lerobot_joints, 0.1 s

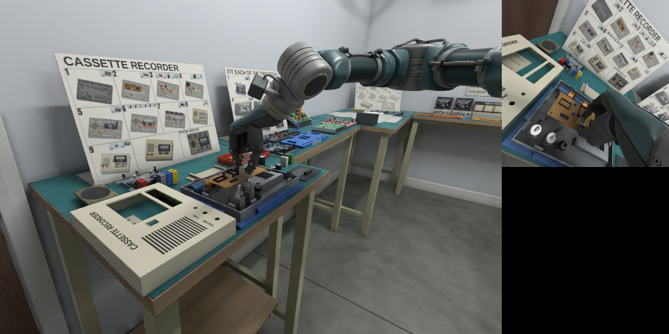R joints 94 48 -96 123 53 -75 77, 517 -82 76, 3 1 -100, 100 6 3, 3, tips 15 35 124, 16 60 125, 7 45 63, -10 43 56, -22 42 51. Torso joints 555. Base. Camera 180 279 253, 62 -70 -34, -74 -67 3
{"j1.pos": 93.9, "j2.pos": 48.1, "j3.pos": -95.7, "j4.pos": 122.9, "j5.pos": 53.0, "j6.pos": -75.4, "j7.pos": 77.5, "grip.pos": 3, "thumb_x.pos": 15.1, "thumb_y.pos": 35.3, "thumb_z.pos": 123.7, "index_x.pos": 16.1, "index_y.pos": 60.3, "index_z.pos": 124.8, "middle_x.pos": 6.6, "middle_y.pos": 45.2, "middle_z.pos": 62.9, "ring_x.pos": -10.0, "ring_y.pos": 43.4, "ring_z.pos": 55.6, "little_x.pos": -21.9, "little_y.pos": 42.0, "little_z.pos": 51.1, "t1.pos": 554.8, "forward.pos": 0.0, "left.pos": 0.0, "turn_left.pos": 0.0}

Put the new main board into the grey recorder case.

{"j1.pos": 92.4, "j2.pos": 48.1, "j3.pos": -96.3, "j4.pos": 123.2, "j5.pos": 50.3, "j6.pos": -74.8, "j7.pos": 78.7, "grip.pos": 0, "thumb_x.pos": 16.0, "thumb_y.pos": 44.7, "thumb_z.pos": 120.6, "index_x.pos": 17.5, "index_y.pos": 50.8, "index_z.pos": 121.7, "middle_x.pos": 6.6, "middle_y.pos": 45.4, "middle_z.pos": 63.0, "ring_x.pos": -10.1, "ring_y.pos": 43.7, "ring_z.pos": 55.3, "little_x.pos": -21.5, "little_y.pos": 42.0, "little_z.pos": 51.2, "t1.pos": 554.8, "forward.pos": -0.1, "left.pos": 0.0, "turn_left.pos": 0.0}
